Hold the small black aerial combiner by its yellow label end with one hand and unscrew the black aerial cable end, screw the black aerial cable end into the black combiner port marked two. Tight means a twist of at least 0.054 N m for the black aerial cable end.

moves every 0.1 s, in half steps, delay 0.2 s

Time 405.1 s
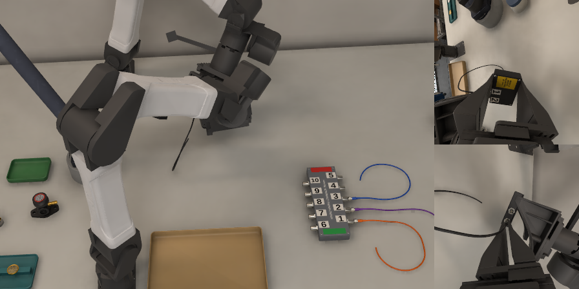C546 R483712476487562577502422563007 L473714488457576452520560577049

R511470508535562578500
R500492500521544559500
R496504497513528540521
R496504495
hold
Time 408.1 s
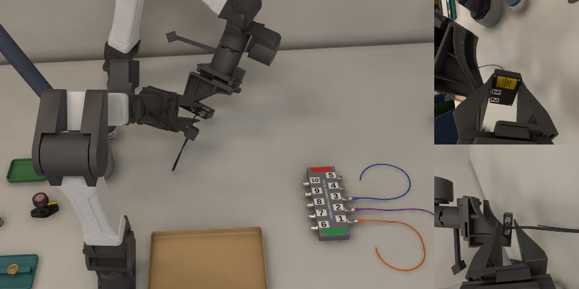C546 R483712475558555560483580443028 L473714488457576452520560577049

R502484513494468454497
R502492514500482476497
R503502512501492488497
R501510506
R501512502
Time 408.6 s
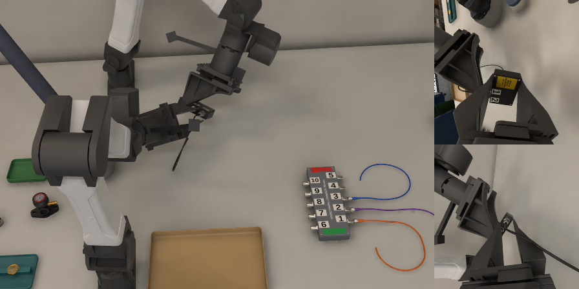C546 R483712475559542569523573435022 L473714488457576452520560577049

hold
hold
R501508497497498499500
R501510497497498499497
R501510497497498499497
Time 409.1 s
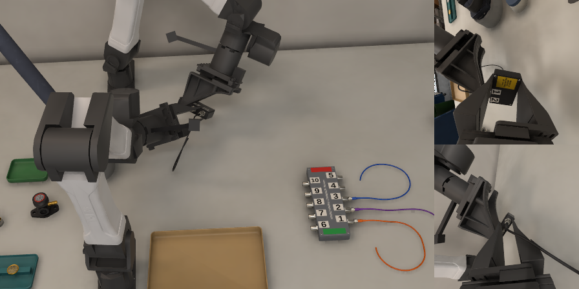C546 R484712476559541570524573436022 L473714488457576452520560577049

hold
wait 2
R501512497496498500497
R501512497496498500497
R501512497496498500497
hold
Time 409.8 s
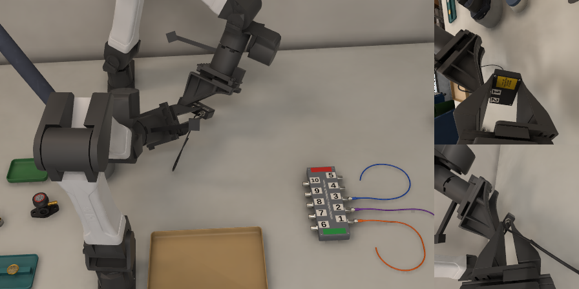C546 R484712476559541570524573437016 L473714488457576452520560577049

R501512497497498499497
hold
R501510497498498501497
hold
R499508498498498501500
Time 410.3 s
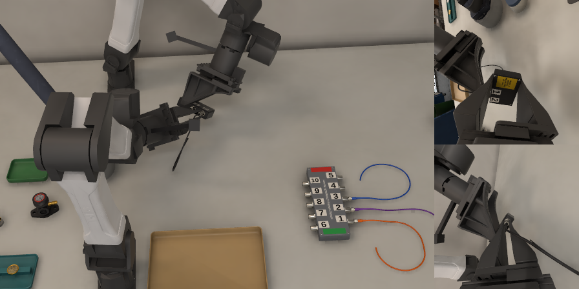C546 R484713475559541569524573436008 L473714488457576452520560578049

hold
R500514491500510513500
R498524477505530538500
R494536465510554568500
R489548454514580598500
R479552452518596620500
R468546456523606635500
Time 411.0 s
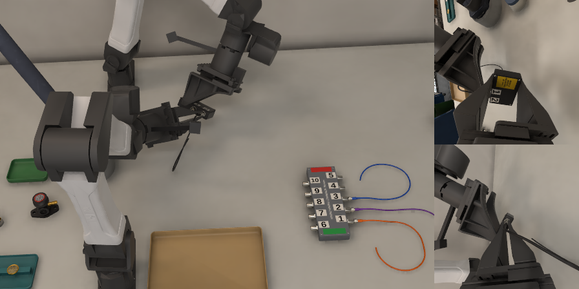C546 R484713476560544567513577438007 L474715488458577452521560578049

R459540464528610642500
R450530475531610647500
R448520485534608650500
R446508495537606651500
R447498505539604652500
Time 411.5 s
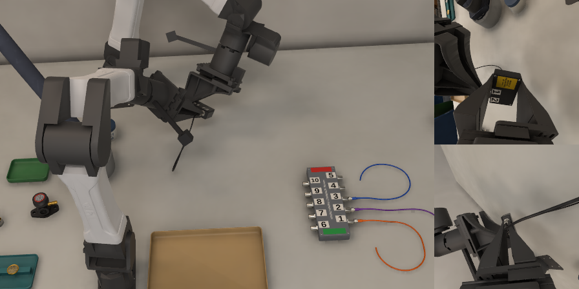C546 R483712475550571550434568470007 L473714488457577453520559578049

R452486516543604650500
R458480524545602649500
R466476532548602648500
R477466535552600646500
R489452536556598644500
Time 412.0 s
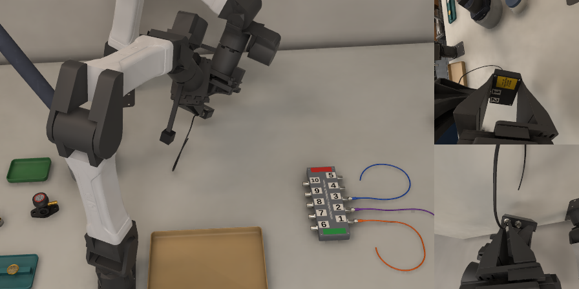C546 R483712475516586549406498534007 L473714488457576452520560578049

R501444539560598640500
R513438540563598636500
R521436539564596633500
R525436530563596627500
R526442523558590616500
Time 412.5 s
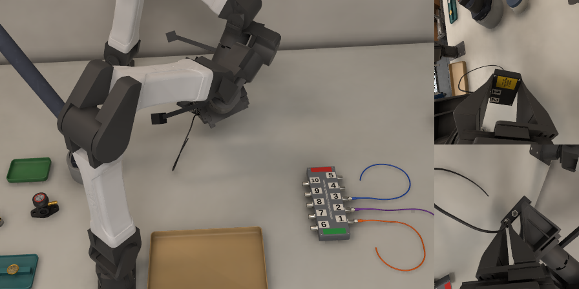C546 R483712476488571569473430566007 L473714488457576452520560577049

R521454516549580598500
R513472509535564578500
R503494505521546559500
R498506501511528541521
R498506501
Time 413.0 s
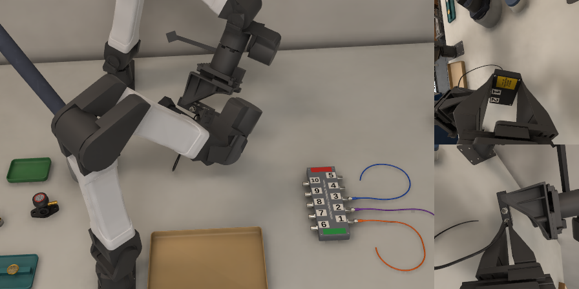C546 R483712476493543590558429539007 L473714488457577452520560578049

R498506501
R499504503502506508500
R495510494495494494500
R484518476484474470500
R476526463471450443500
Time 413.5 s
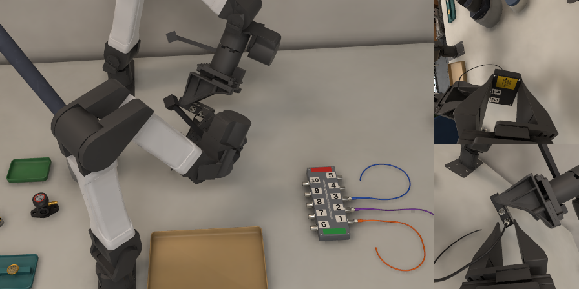C546 R483712476496539592570435530028 L473714488457577452520560578049

R474524459463422418500
R477514458459402396500
R484516457453392383500
R493522457447388375500
R498528459440388371500
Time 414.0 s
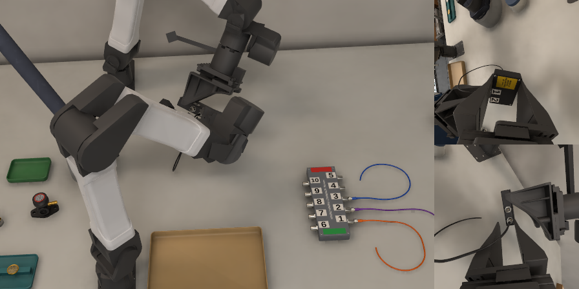C546 R483712475489552585537423552028 L473714488457577452520560578049

R508524461438392366500
R519510462440394360500
R531500467442398357500
R539498475444400356500
R542492482445402353500
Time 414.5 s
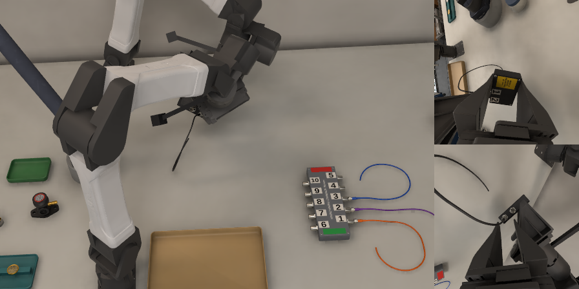C546 R483709475496577564444445562028 L473714488457577452520560578049

R543476493449404352500
R541460502452404350500
R537454507457404350500
R532454511457406350500
R526450517459406349500
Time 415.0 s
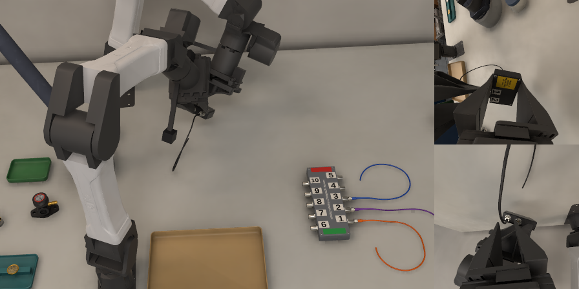C546 R483710475528583549404523516028 L473714488457577452520560578049

R520448519461406350500
R514444520462406352500
R510454517466410363500
R508470516470420381500
R506480517477434407500
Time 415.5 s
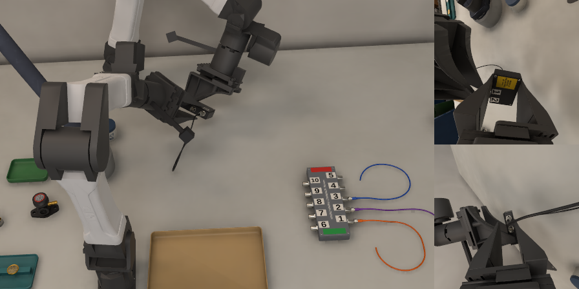C546 R483711475556560557466580450028 L473714488457577452520560578049

R505482515485452432500
R503482516494468456497
R505490515500482476497
R503502510501490488497
R501510506
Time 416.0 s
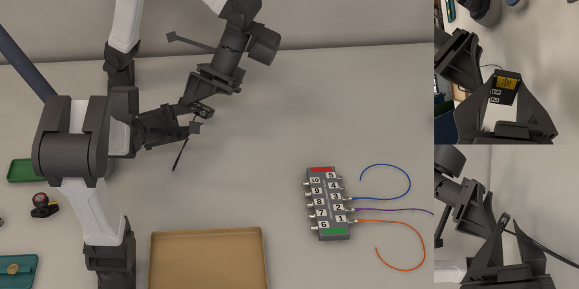C546 R484713474559544568521573435025 L473714488457577452520560578049

R501514502
R500512500497498499500
hold
hold
R500508500498498501497
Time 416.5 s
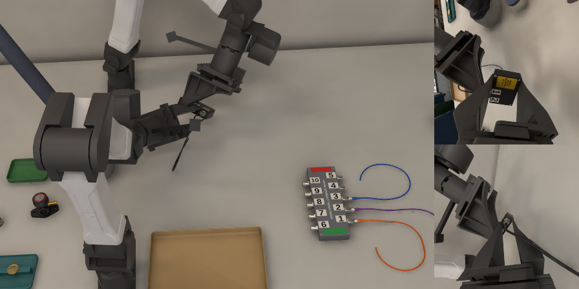C546 R484713475559541570525573436022 L473714488457577452520560578049

hold
R500508500498498501497
hold
R502508499497498499497
hold
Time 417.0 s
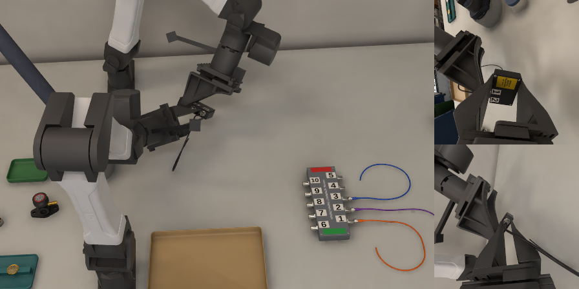C546 R484713475559542570525573436016 L473714488457577452520560578049

R502508499497498499497
hold
R502508499498500501497
hold
R500512496500504504500
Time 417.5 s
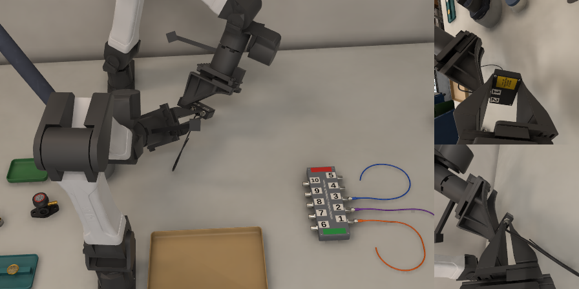C546 R484713476559541570525573436008 L473715488457577452520560578049

R500526482502522523500
R499542470506544550497
R494550459511570583506
R486554451516590612500
R473548453522602629500
R462540458525608641500
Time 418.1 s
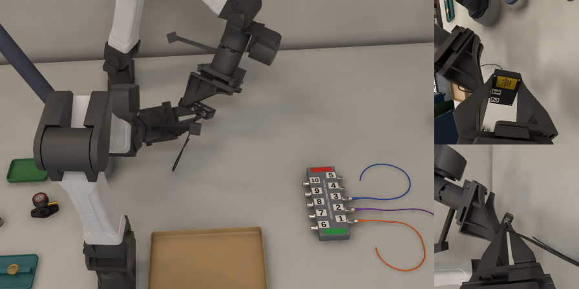C546 R484713476560545566508579439007 L474715488458577453521559578049

R454534469530610645500
R449526478531610649500
R446514488535608652500
R446504499538606653500
R449494509542604653500
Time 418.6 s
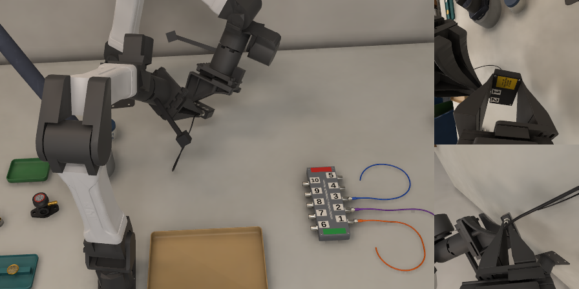C546 R483712476548573549427564476007 L473715488457577453520559578049

R454484520544602652500
R462480527548600650500
R474474533549598649500
R484462536554596645500
R495448540559596642500
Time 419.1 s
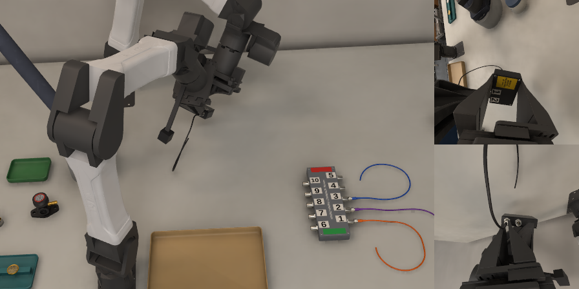C546 R483712475513585552409489540007 L473714488457577452520560578049

R506442541562596639500
R519436540565596635500
R524436533562594630500
R526438523560592624500
R521456516553584610500
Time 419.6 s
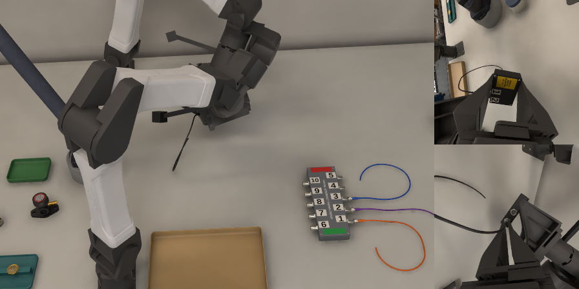C546 R483712476488567573483426565007 L473714488457577452520560578049

R516476510540574594500
R507492505527554569500
R497504499515538550521
R496506497507522532500
hold
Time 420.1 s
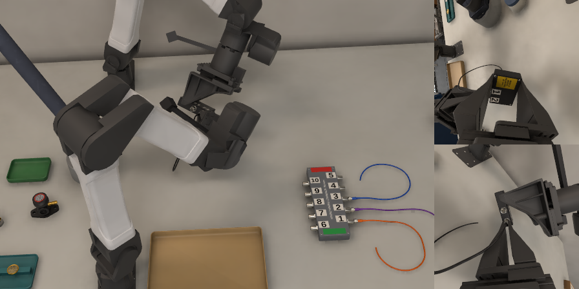C546 R484713476493542590559428538007 L473715488457577453520559578049

hold
R504498503502502499500
R492508488490486480500
R483516473478464455500
R476520463467436427500
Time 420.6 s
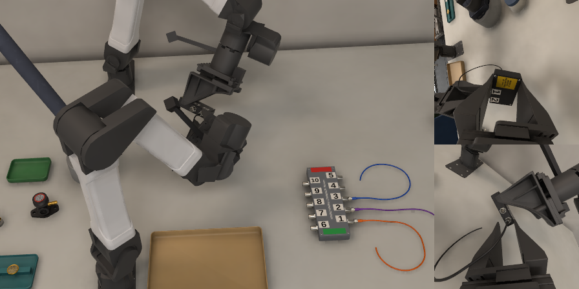C546 R483713476496539592571436530028 L473715488457577453520559578049

R476514458460412404500
R482516458455398387500
R490518456449392376500
R497524457444390369500
R503528461439390367500
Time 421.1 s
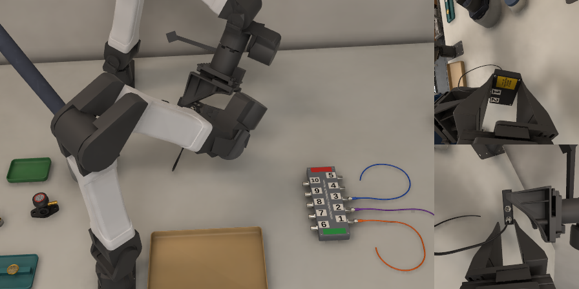C546 R484712475489553584529421554028 L473715488457577453520559578049

R513518463439394363500
R525506468439396359500
R534500473442400355500
R540498481443402354500
R540490487445404353500
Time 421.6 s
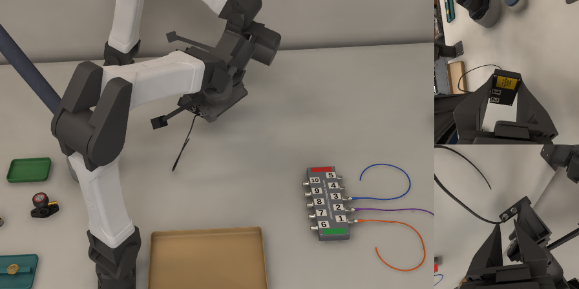C546 R483709475499578563436451559028 L473715488457577453520559578049

R542472495451406351500
R539460503454406349500
R533454509456406348500
R529450515458406347500
R524444522460406346500
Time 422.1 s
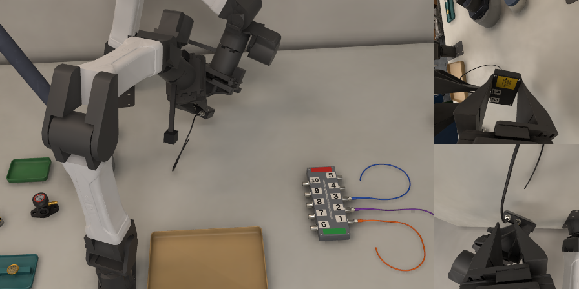C546 R483710476532581549405531510028 L473715488457577453520559578049

R518442520461406350500
R513444518464410355500
R510458517468418373500
R507474514473428393500
R504484513482444420500
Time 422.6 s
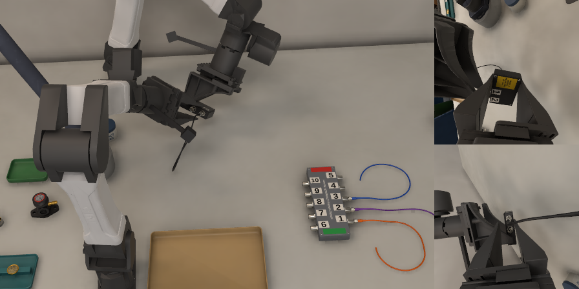C546 R483711475557557559475581447028 L473715488457577453520559578049

R503486512488460443497
R502490514497474466497
R504498513500486482497
R501504511
R501510506
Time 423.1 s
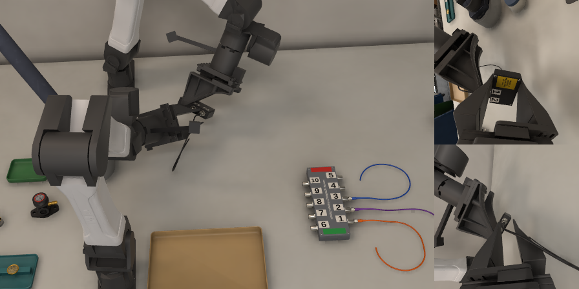C546 R484713474559544568521573435025 L473715488457577453520559578049

R502510504499498498500
hold
hold
R502508499498498501497
hold
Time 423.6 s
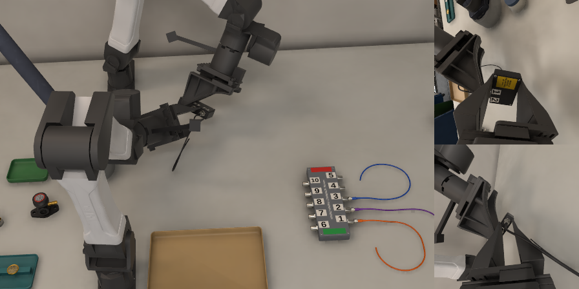C546 R484713476559541570525573436022 L473715488457577453520559578049

hold
hold
hold
R502506499497500499497
R502506499497500499497
R502506499497500499497
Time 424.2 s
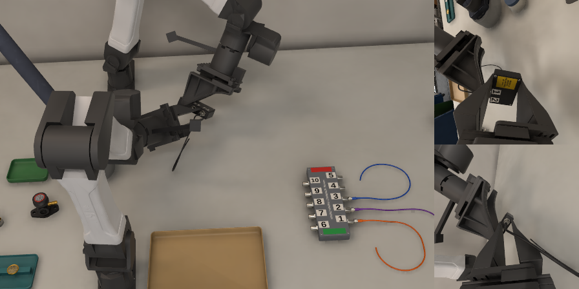C546 R484713476558541570525573436019 L473715488457577453520559578049

hold
R502506499497500499497
hold
R502506499497500499497
hold
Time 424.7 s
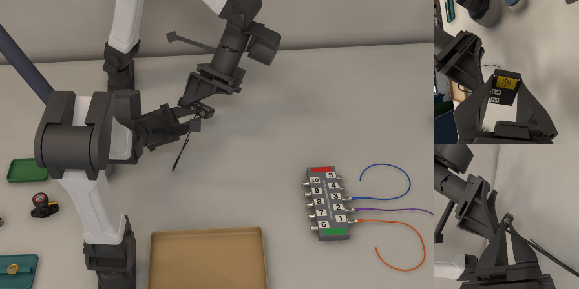C546 R484713476559541570525573436010 L473715488457577453520559578049

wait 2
R502512490502510513500 L499496494496498500500
R500524478508532536500 L501498493496496495500
R497536466514556566500 L502500490494492492500
R490550456516580599500 L502498490493490490500
R478548455520596621500 L501494488491488486500
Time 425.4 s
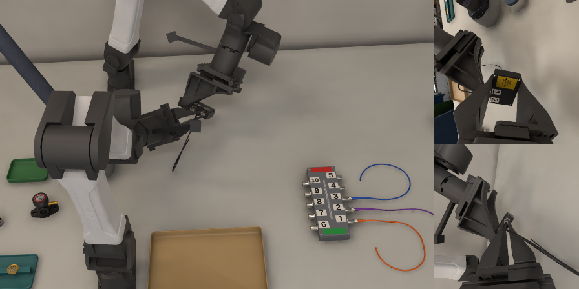C546 R484713476559541570522575437008 L474715488458577452521559578049

R469536459527608636500 L501488488490488485500
R459528466532612645500 L503488488490486483500
R453524476532612651500 L507494486490486483500
R449516487535610652500 L507498486491486482500
R447506496538606653500 L507502488493488481500
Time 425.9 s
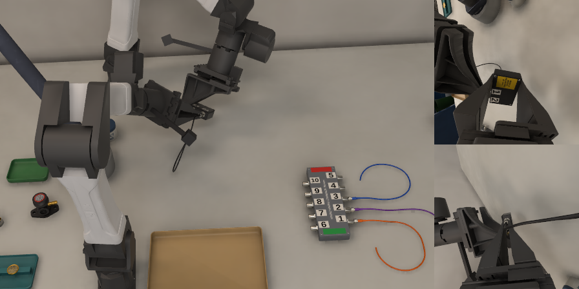C546 R483713476554565554449576460008 L473716488464579450521559578049

R448496507540604654500 L508504489495488480500
R452484516542602653500 L508504489495488480500
R459478526547600653500 L508504489495486480500
R467476533548600650500 L509504491495486480500
R478466537553598648500 L509504491496486482500
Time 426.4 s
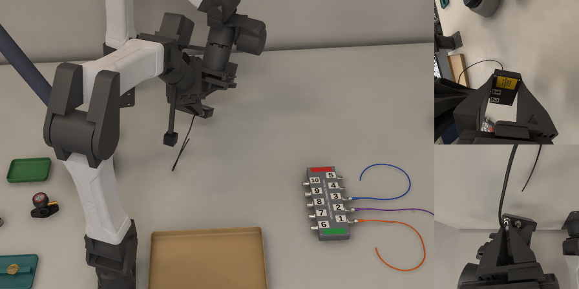C546 R483712476523584549404513523008 L473716487474580446521560577049

R488452539557596646500 L509504491496488482500
R499444540562596643500 L507506492496488482500
R508440540566594642500 L505508493496488482500
R516436534566594637500 L505506491496488482500
R521432525566592633500 L503502492496488482500
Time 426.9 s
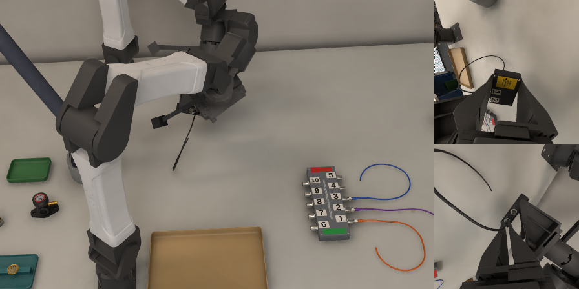C546 R483712476493575566455438565008 L473717486484580441521561577049

R519442517558588621500 L502500490495490485500
R517460512548578605500 L502500490496492487500
R511480508534564586500 L501500493497492488500
R503494501521546563500 L502498495
R499500498514530542500 L505496496
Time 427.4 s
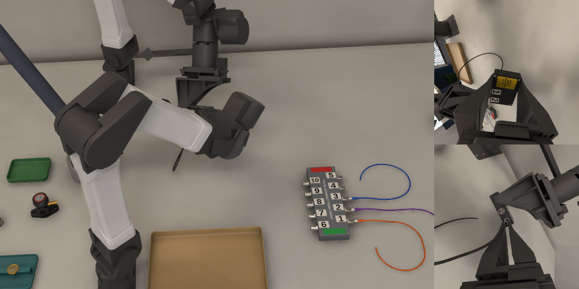C546 R483713477492545589552425542008 L472719486493580440521560577049

hold
hold
hold
L503500501500498496500
R501504502500504504500
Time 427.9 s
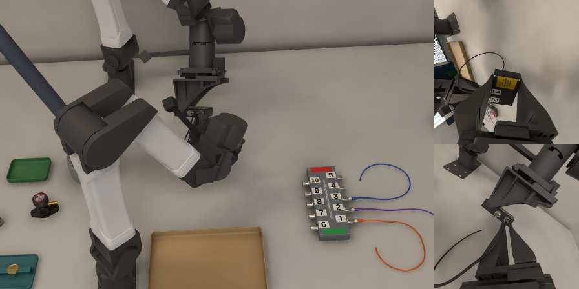C546 R483713476497537593572436528008 L472719485497577437519563575049

hold
hold
R501504502499502503520
hold
hold
hold
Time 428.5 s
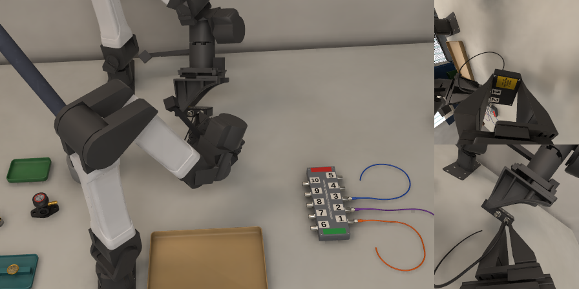C546 R483713476497537593573437527025 L472719486496579439521561577049

R499502485499498503500
R495494458498490501500 L502496499499500498500
R502486426498486501500
R515474397496486500500
R534474395488490493500 L507496497499498498500
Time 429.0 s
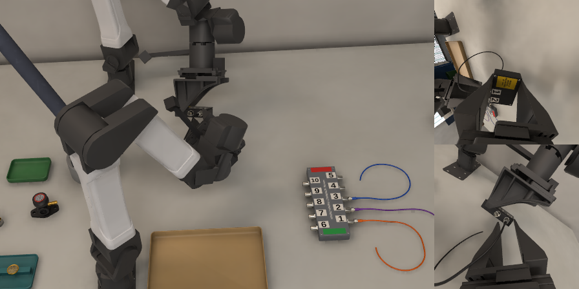C546 R484713474497538593573438528028 L472719486496579439521560577049

R557484411473494484500 L514496493501494497500
R570496433462496476500 L521498483504486500500
R573504449455496471500 L526500470510474502500
R573516454450496469540 L528504451516462506500
R570528451446496470540 L530504433522452509500
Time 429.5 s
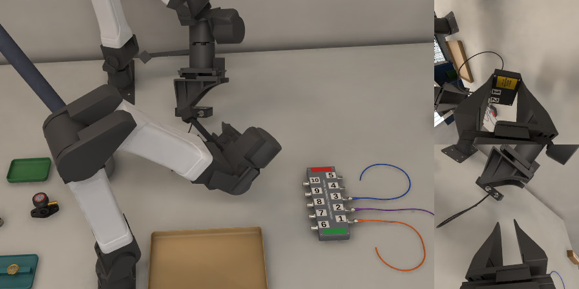C546 R496709460502545589569434531028 L472719486497579439520560577049

R564532443443492474536 L528504424528446511500
R556530431441488475500 L523506423531442514500
R551526422440484478500 L519506424531440514500
R547522413441480479500 L516510428534440515500
R540520408441478484500 L513510430534440515500
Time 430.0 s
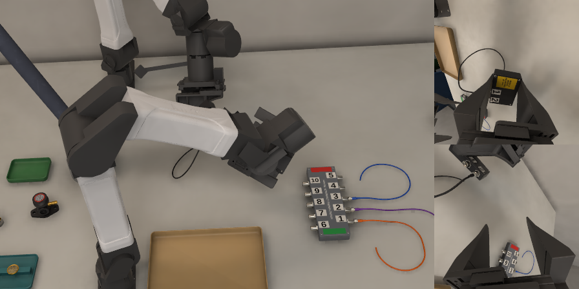C546 R512707452513566574552432551075 L472721475502588452498548588049

R534518404440474486500 L511512430536440514500
R523516400442470490500 L507512432536440514500
R514514396442466495500 L506512435536440516500
R510512391444464498500 L507512437536442516500
R508510387445464502500 L508512438537442518500
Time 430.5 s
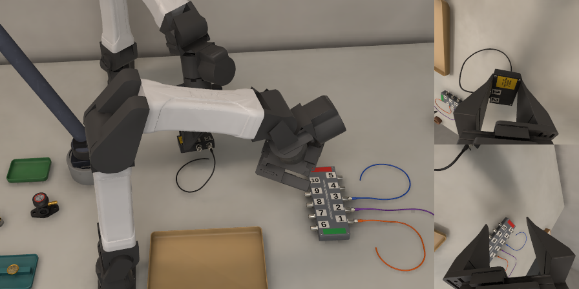C546 R521707441516581556539443572075 L473723462505595468472532591049

R508508392448464503500 L507512437536444516500
R510506400453468503500 L506512433533444513500
R509506416461472501500 L495518438527450509500
R511504435470480501500 L477528458516458506500
R509506454 L457540489
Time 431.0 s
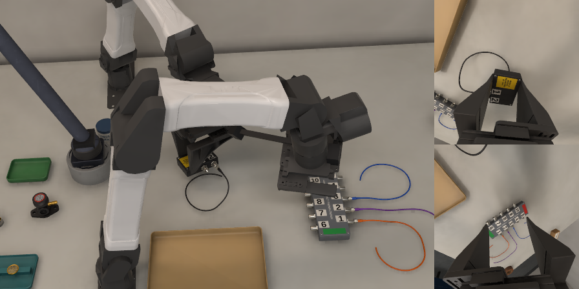C546 R526706425512593534523464591075 L475724447503599486446514583049

L441552524505480502500
R504506480 L438558545504490500500
L445540551504494498500
L469510528496498495500
L485506514
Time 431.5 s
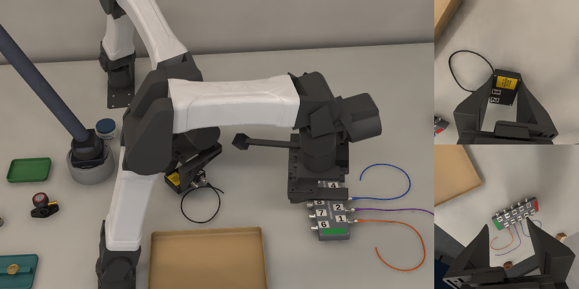C546 R527707418510597524515475596075 L465735447499600497433501574049

hold
hold
L497506504501498497526
hold
hold
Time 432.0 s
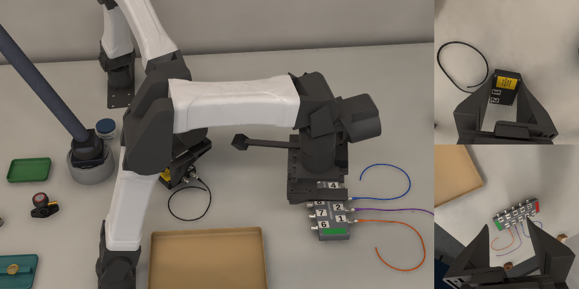C546 R527707418509597524515475596075 L462735450500600495433504574049

hold
L497482504502500499500
L494450510504500503500
L492416511
L495386504
L498376496496502497500
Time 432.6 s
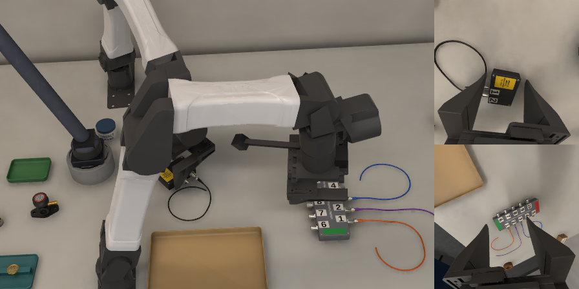C546 R527707418509597524515475596075 L462735451499600497433502574075

L500388491494502496500
L497420495495502498500
hold
L490474507
hold
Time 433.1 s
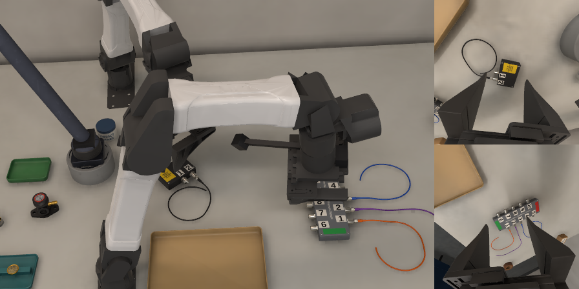C546 R527707418509597524515475596075 L463718448501600494433505574075

hold
hold
hold
hold
hold
